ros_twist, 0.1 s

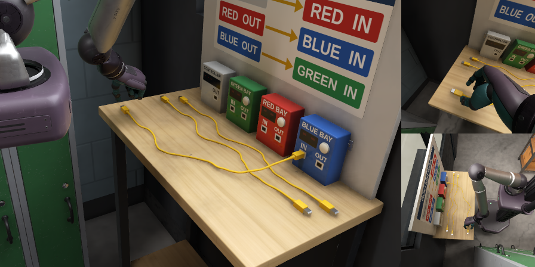R 348 356 943, -6 42 -91, 99 13 0, 18, tips 15 24 125, 15 70 126, 6 44 74, -10 40 66, -21 39 60. Base. Camera 90 -689 1413, 38 79 -48, 91 -41 5

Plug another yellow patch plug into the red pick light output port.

twist: {linear: {x: 0.000, y: 0.000, z: 0.000}, angular: {x: 0.00, y: 0.00, z: 0.00}}
gripper: {position: 0.017}
thumb: {thumb_x: 0.000, thumb_y: 0.000, thumb_z: 0.000}
index: {index_x: 0.000, index_y: 0.000, index_z: 0.000}
middle: {middle_x: 0.000, middle_y: 0.000, middle_z: 0.000}
ring: {ring_x: 0.000, ring_y: 0.000, ring_z: 0.000}
little: {little_x: 0.000, little_y: 0.000, little_z: 0.000}
cmd_vel: {linear: {x: 0.000, y: 0.000}, angular: {z: 0.00}}
